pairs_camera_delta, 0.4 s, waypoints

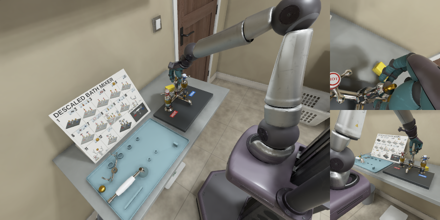R 65 -165 884, 10 70 70, -57 -54 62, 34, tips 14 23 124, 24 71 125, 6 71 125, -10 40 66, -21 39 59. Base. Camera 1504, -9 -70 -71

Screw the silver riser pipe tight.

position x=+0 y=-3 z=+0 rotation rx=-4.3 ry=-35.1 rz=-34.2 grip=-1 thumb thumb_x=+0 thumb_y=+0 thumb_z=+0 index index_x=+0 index_y=+0 index_z=+0 ring ring_x=+0 ring_y=+0 ring_z=+0 little little_x=+0 little_y=+0 little_z=-1 | base forward=+0 left=+0 turn_left=+0.0
